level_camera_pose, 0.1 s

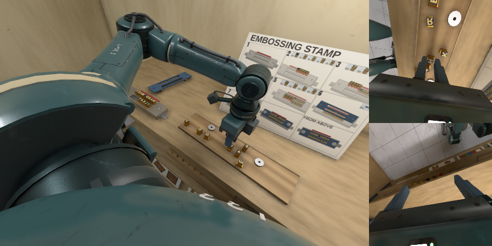R 438 183 -236, 0 100 0, -65 0 76, 110. L 148 388 288, 0 100 0, 72 0 70, 19. Base. Head 49 47. Camera 441, 0 73 68, 100 0 0
R610546191500600500435500576110 L537597322500600500572500570019 B500500500 E500500

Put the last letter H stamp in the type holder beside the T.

L537598322500600500572500570019
